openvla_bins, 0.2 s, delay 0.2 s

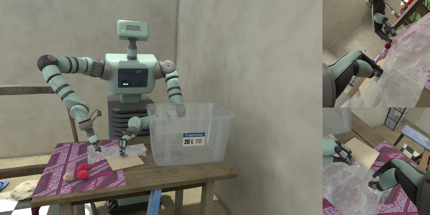R -298 197 1041, 15 78 61, 42 50 -75, 6, tips 13 26 104, 13 53 105, 6 37 63. L -194 228 1081, -15 94 -30, 15 32 93, 0, tips 11 -40 104, 19 -38 104, 3 -40 106. Camera 1109, 2 -97 -24

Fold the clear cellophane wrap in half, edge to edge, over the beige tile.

129 136 129 128 128 128 21 128 128 128 128 128 128 128 128 128 128 128 128 128 128 128 0 128 128 128 128 128 128 128 128 128
